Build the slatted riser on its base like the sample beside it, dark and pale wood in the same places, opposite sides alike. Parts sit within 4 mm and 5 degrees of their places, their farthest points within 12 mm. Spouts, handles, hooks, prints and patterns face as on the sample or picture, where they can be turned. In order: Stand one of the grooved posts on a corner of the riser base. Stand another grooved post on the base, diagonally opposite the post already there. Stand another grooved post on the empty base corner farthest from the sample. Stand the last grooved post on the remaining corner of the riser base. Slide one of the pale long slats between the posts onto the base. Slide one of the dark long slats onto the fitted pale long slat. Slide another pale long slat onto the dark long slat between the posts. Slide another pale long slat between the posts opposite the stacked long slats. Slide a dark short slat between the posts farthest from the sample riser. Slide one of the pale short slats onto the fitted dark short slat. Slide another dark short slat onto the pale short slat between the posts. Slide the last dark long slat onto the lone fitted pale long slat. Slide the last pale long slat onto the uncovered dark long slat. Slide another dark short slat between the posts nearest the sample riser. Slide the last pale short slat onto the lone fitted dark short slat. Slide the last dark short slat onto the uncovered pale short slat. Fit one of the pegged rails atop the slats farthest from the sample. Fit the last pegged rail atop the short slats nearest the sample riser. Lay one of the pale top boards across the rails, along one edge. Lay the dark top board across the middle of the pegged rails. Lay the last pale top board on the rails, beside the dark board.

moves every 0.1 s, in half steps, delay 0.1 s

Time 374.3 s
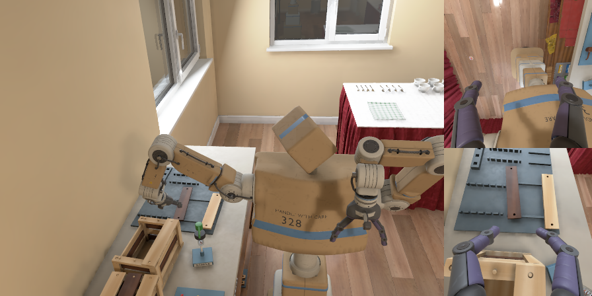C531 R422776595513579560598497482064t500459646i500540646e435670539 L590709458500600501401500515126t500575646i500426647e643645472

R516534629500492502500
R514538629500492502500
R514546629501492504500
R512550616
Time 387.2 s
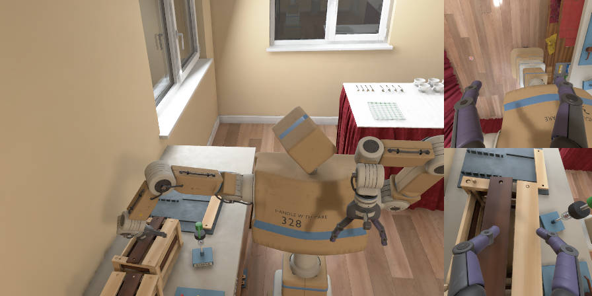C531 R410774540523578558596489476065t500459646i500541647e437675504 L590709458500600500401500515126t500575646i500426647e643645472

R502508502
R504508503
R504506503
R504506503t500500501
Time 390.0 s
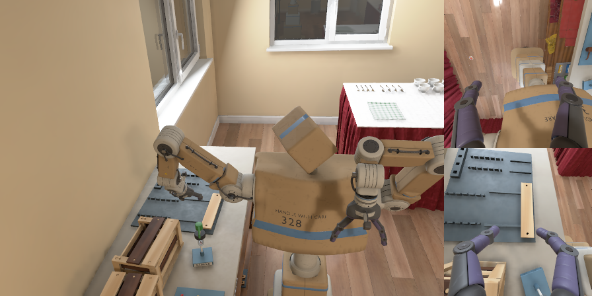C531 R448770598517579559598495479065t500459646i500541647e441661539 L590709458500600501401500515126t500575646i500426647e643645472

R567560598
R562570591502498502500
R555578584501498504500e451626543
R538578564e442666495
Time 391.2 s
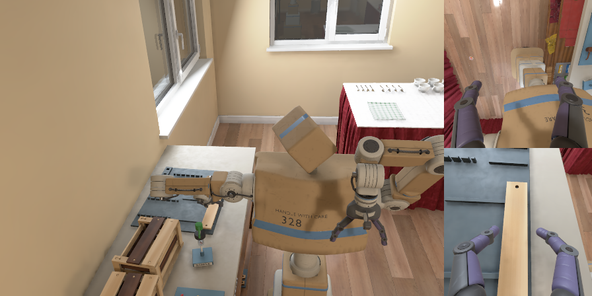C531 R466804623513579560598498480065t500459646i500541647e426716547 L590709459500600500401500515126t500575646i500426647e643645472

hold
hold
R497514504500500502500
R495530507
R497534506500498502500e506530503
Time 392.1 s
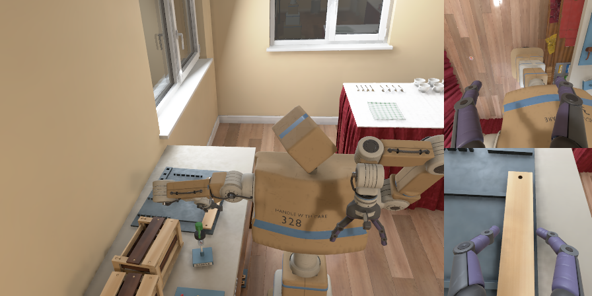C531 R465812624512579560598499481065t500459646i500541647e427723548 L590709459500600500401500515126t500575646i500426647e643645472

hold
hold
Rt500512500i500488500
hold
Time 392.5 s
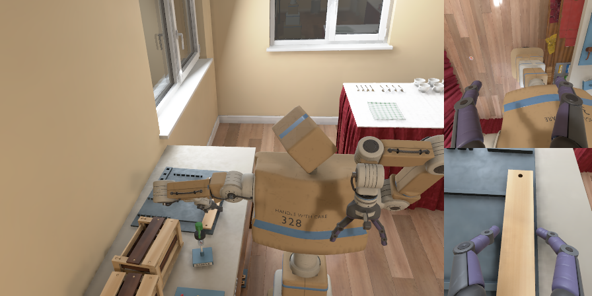C531 R465813624512579560598500481061t500461646i500539647e427723548 L590709459500600500401500515126t500575646i500426647e643645472

Rt500512500i500488500
Rt500504498i500492498
Rt500516495i500474492
Rt500527490i500459483
R504494501t500530489i500457482
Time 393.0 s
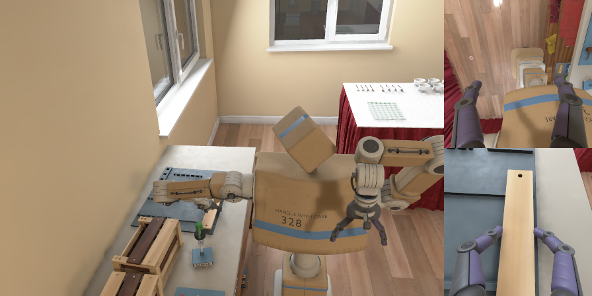C531 R465813624512579560598500481050t500467646i500533646e427723548 L590709459500600500401500515126t500575646i500426647e643645472

R504488501502502502500t500532488i500456481
R502482500
R502478498t500531489
R504476501
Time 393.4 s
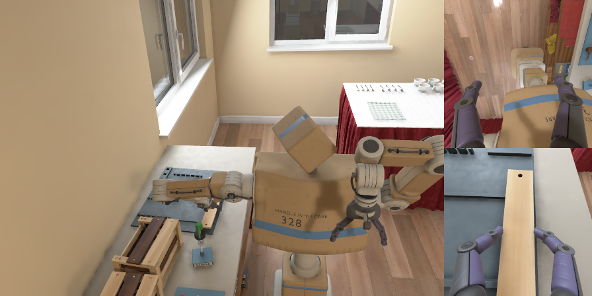C531 R465810624512579560598501480049t500468645i500533646e426720548 L590709459500600500401500515126t500575646i500426647e643645472

R502478502
R502486502
R502492500
hold
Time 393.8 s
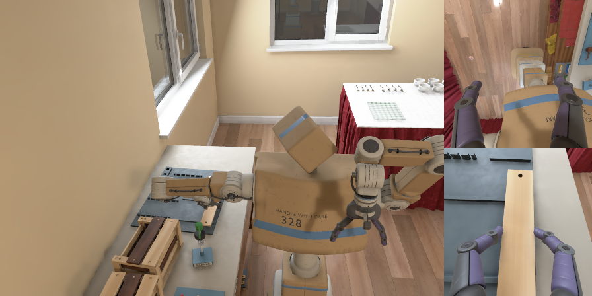C531 R465807624512579560598501480049t500468645i500533646e426718548 L590709459500600500401500515126t500575646i500426647e643645472

R502498500
hold
hold
R502476500
R498452498
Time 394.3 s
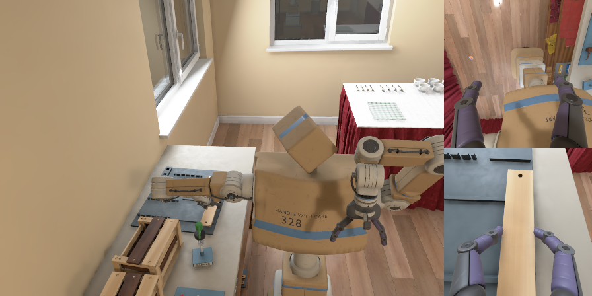C531 R465805624512579560598501480049t500468645i500533646e426717547 L590709459500600500401500515126t500575646i500426647e643645472

R490430490
R478416479e494406477
R458410463e499384453
R439410447498500498500
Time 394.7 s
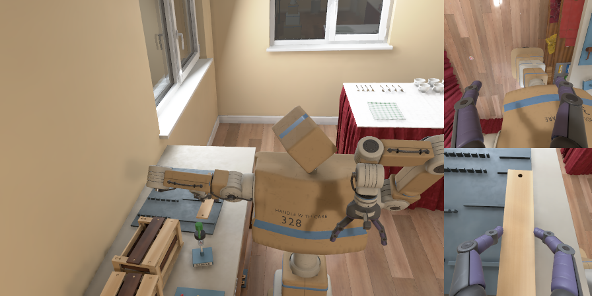C531 R459789619512579560598501480049t500468645i500533646e425697542 L590709459500600500401500515126t500575646i500426647e643645472

R427418435498502498500
R422428428
R415438424
R413450424500502500500
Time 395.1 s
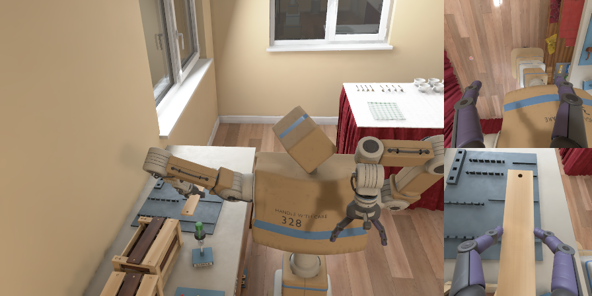C531 R443774604513579560598500479049t500468645i500533646e432673528 L590710458500600500401500515126t500575646i500426647e643645472

R409458421
R406464419500502498500
R406472419
R408480419498502500500
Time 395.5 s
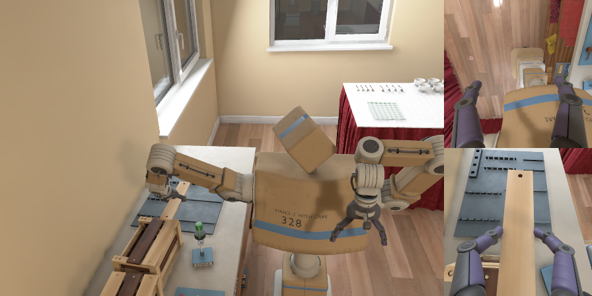C531 R422766587514579560598499478049t500468645i500533646e437667516 L590709458500600500401500515126t500575646i500426647e643645472

R413492422498502500500
R423502432
R441512448500502500500
R459518461
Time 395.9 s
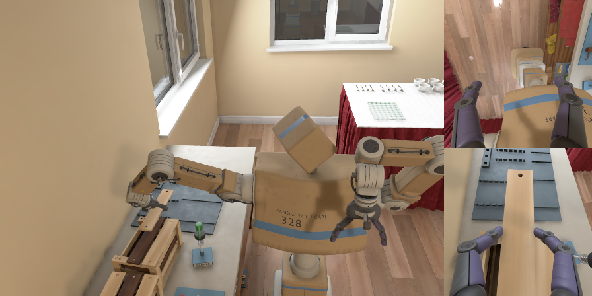C531 R405767571516579560597498476049t500468645i500533646e436671512 L590709458500600500401500515126t500575646i500426647e643645472

R479520480
R491518492
R498510500
R502502502
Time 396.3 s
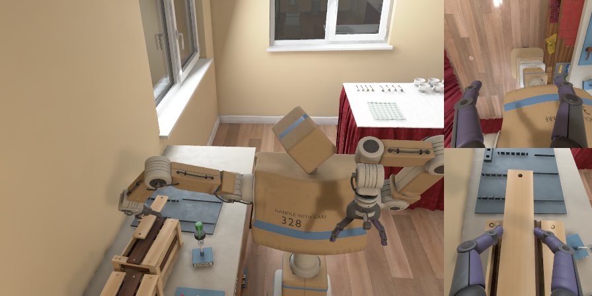C531 R402771568516579560597498476049t500468645i500533646e434675511 L590709458500600500401500515126t500575646i500426647e643645472

hold
hold
hold
B506499500
B517498500
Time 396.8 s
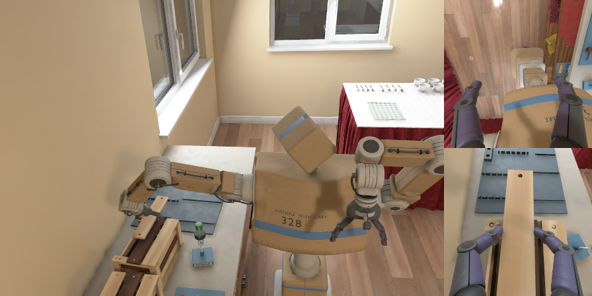C531 R402771568516579559597499476049t500468645i500533646e433675511 L590709458500600500401500515126t500575646i500426647e643645471

B528497500
R500496492500500500500 B535496500
R501496494 B538495500
B537495500
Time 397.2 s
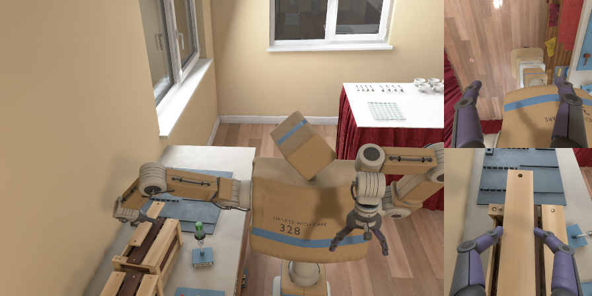C531 R398771554516579559597498476049t500468645i500533646e430675497 L586710444500600500401500515126t500575646i500426647e639645458

B532496500
B524498499
B513499500
hold
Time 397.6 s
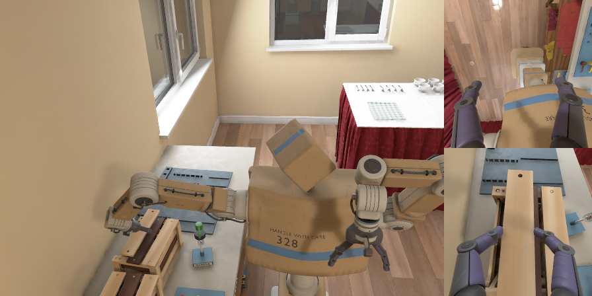C531 R395771544516579559597498476049t500468645i500533646e427675488 L583710434500600501401500515126t500575646i500426647e637645448

hold
hold
hold
hold
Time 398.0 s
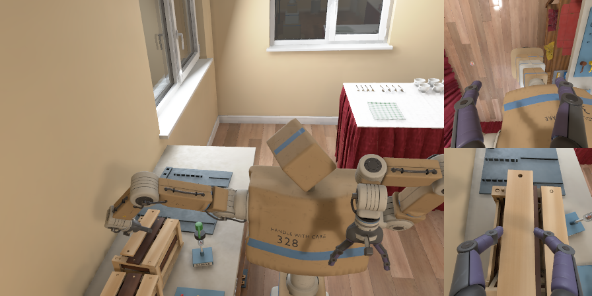C531 R395771545516579559597498476049t500468645i500533646e427675488 L583709435500600500401500515126t500575646i500426647e637645448

hold
hold
hold
hold
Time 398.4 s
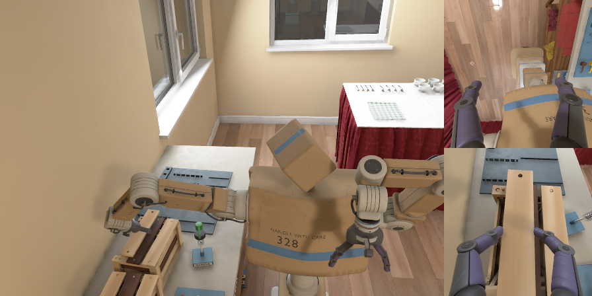C531 R395771544516579559597498476049t500468645i500533646e427675487 L583709434500600500401500515126t500575646i500426647e637645448

R504502501
R506508499
R506510499
R504508501
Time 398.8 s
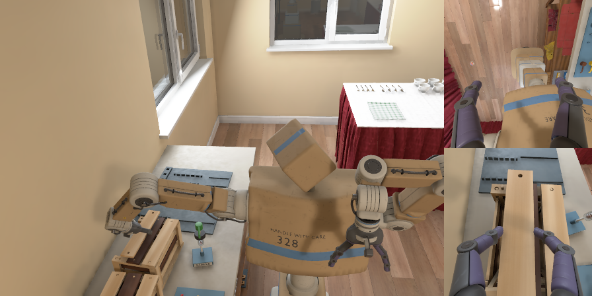C531 R396773544516579559597498476049t500468645i500533646e426676487 L583709434500600500401500515126t500575646i500426647e637645448

R502504502
R502502502
hold
R504500501
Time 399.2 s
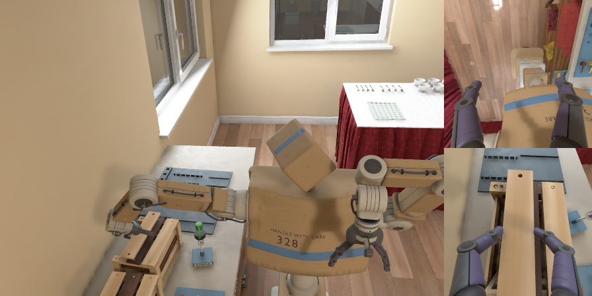C531 R395774544516579559597498476049t500468645i500533646e426677488 L583709434500600500401500515126t500575646i500426647e637645448

hold
hold
R502498502
hold
hold
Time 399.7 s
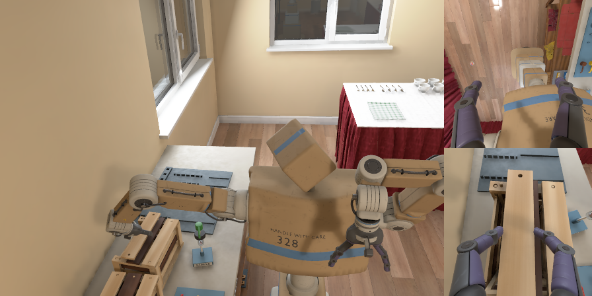C531 R395775544516579559597498476049t500468645i500533646e426677488 L583709434500600500401500515126t500575646i500426647e637645448

hold
R489498504
R474498507500500498500
R461502511499500496500
R457502512499498494500
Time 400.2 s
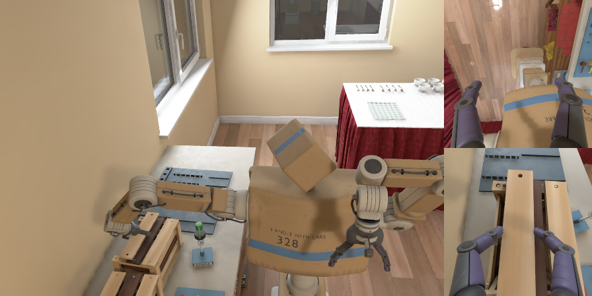C531 R392775545517579559597497476049t500468645i500533646e424681489 L583709434500600500401500515126t500575646i500426647e637645448

R463502511499498496500
R474502507498500498500
R487504504
R497504504
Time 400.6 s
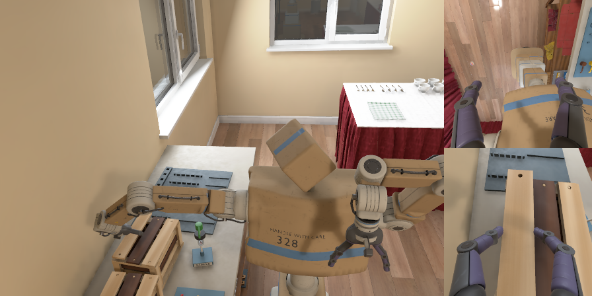C531 R384776546520579559597494476049t500468645i500533646e421687491 L583709434500600500401500515126t500575646i500426647e637645448

R502502502
hold
hold
hold
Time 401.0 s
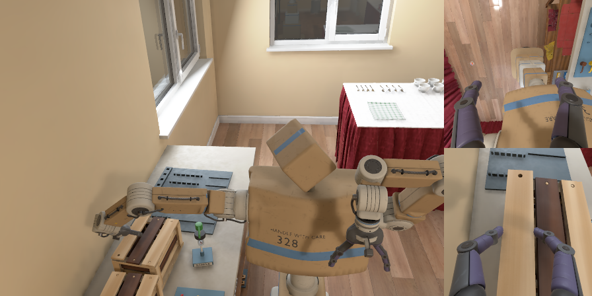C531 R384777546519579559597494476049t500468645i500533646e421688491 L583709434500600500401500515126t500575646i500426647e637645448

R504498503498500498500
R504502503499500496500
R502506502499500496500
R502506502499500494500
R502502502497500493500
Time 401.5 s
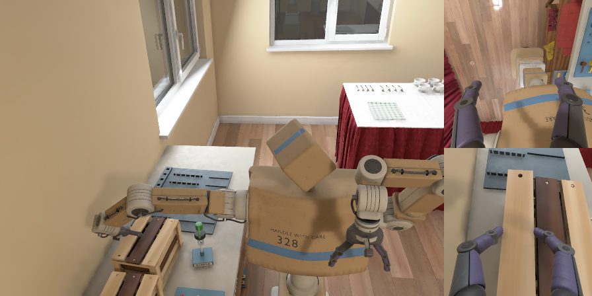C531 R384779546522579558597491476049t500468645i500533646e420690492 L583709434500600500401500515126t500575646i500426647e637645448

R502502502497500493500
R502502502
R502504500
R502506500
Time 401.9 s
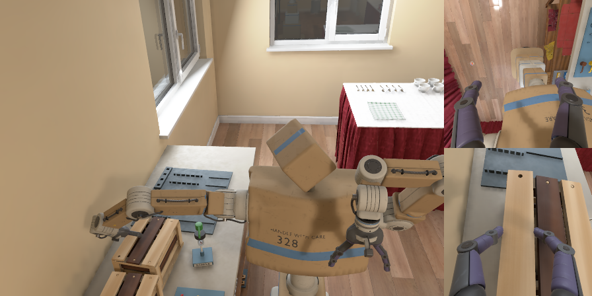C531 R384779547525578557596487477049t500468645i500533646e419693493 L583709434500600500401500515126t500575646i500426647e637645448

R502496502
R504496501
hold
hold
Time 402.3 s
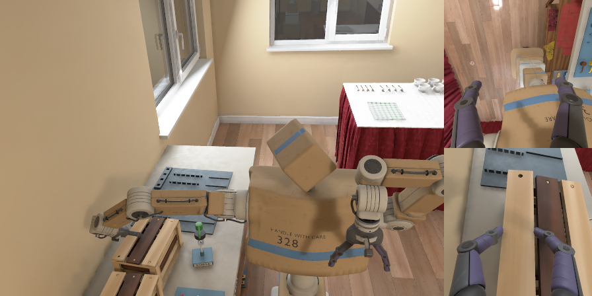C531 R384779547525578557596486477049t500468645i500533646e419693493 L583709434500600500401500515126t500575646i500426647e636645448

hold
hold
R502496502500500500500t500522494i500467489
R500496502t500507499i500490498
R498496502t500499500i500501500
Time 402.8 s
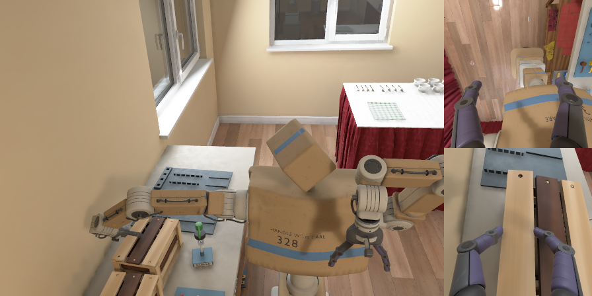C531 R384779546525578557596486476050t500467645i500534646e419693493 L583709434500600500401500515126t500575646i500426647e637645448

R497494504t500496500i500503500
R497492504t500494500i500504500
R499486504t500493500i500504500
R502474502i500503500
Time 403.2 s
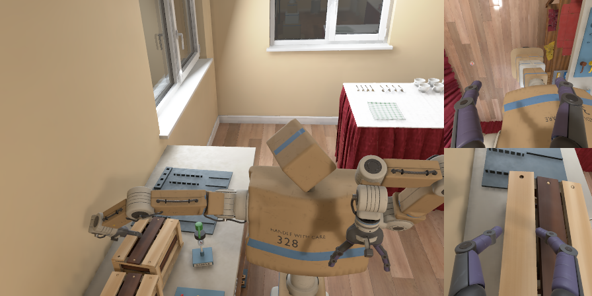C531 R383778547525578557596486476062t500462646i500540646e419692493 L583709434500600500401500515126t500575646i500426647e637645448

R510466500i500502500
R532470494i500501500
R551480489
R553490490i500499500
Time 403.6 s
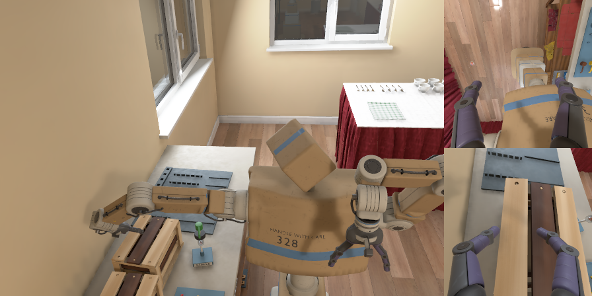C531 R388773545525578557596487477065t500459646i500541646e422684491 L583709434500600500401500515126t500575646i500426647e637645448

R540496493
R525500497
R515502499
R510502500
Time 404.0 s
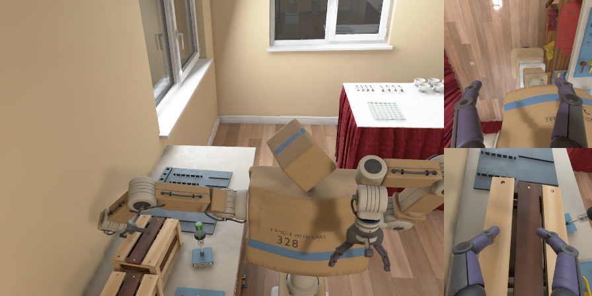C531 R394773544525578557596487477065t500459646i500540646e424681490 L583709434500600500401500515126t500575646i500426647e636645448

hold
hold
hold
R502498502
R502502502
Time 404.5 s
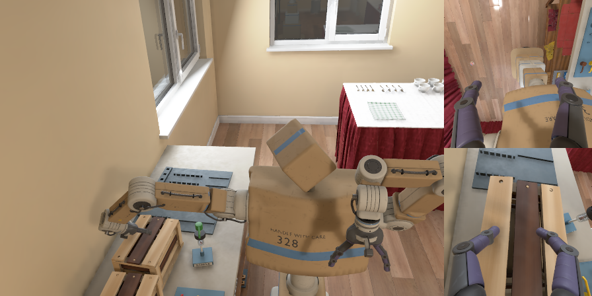C531 R394774544525578557596486477065t500459646i500540646e424681490 L583709434500600500401500515126t500575646i500426647e637645448

R502506502
R502508502
R502508502
R502506500
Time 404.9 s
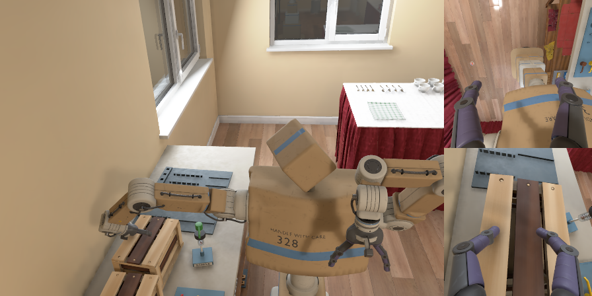C531 R394776544525578557596486476065t500459645i500540646e423682490 L583709434500600500401500515126t500575646i500426647e637645448

R502506500t500499501
R504510501t500499501
R504512501
Rt500498501
